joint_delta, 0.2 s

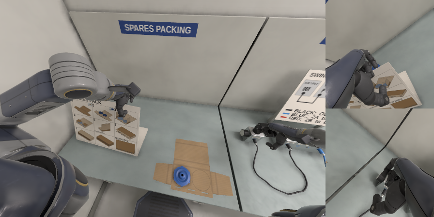R joints 95 67 -78 93 88 -70 -19, 429 -425 163, -4 17 -98, 97 23 0, 29, tips 16 16 107, 16 77 108, 6 43 74, -10 40 66, -22 39 60. L joints 63 96 -55 130 83 -98 64, 377 194 334, 0 0 -100, -100 0 0, 29, tips 16 -17 107, 16 -77 108, 6 -44 75, -10 -40 66, -22 -39 60. Torso joints 648. Base. Camera 110 12 657, 66 11 -74, 16 -99 0

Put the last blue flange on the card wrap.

R500500500501499500502499t500500500i501500500m500500499r500500500l500500500 L502499500500500500498501t500500500i500500499m500500500r500500500l501500500 B500501510
